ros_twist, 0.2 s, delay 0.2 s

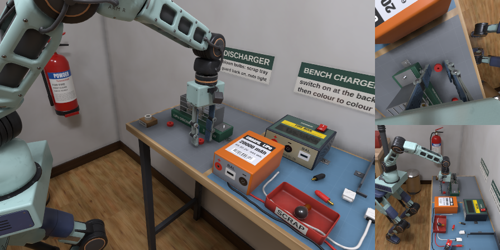R 558 4 31, 0 -1 -100, -98 -20 0, 42. Base. Camera 271 -541 417, 34 80 -49, 92 -38 3

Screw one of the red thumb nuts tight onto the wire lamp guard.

twist: {linear: {x: 0.000, y: 0.000, z: 0.000}, angular: {x: 0.00, y: 0.00, z: 0.00}}
gripper: {position: 0.042}
cmd_vel: {linear: {x: 0.000, y: 0.000}, angular: {z: 0.00}}
